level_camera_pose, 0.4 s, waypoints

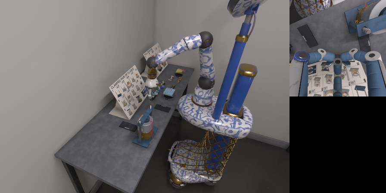R 47 671 957, 0 100 1, -96 0 -27, 15, tips 0 -15 132, 14 7 132, -14 8 132. Base. Camera 902, 0 58 82, 100 0 0
R512668489500600501404500473015t500500500i500500500m500500500 B500500500

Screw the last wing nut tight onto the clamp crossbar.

R510665470500600500404500473000t500513491i480490484m520488483
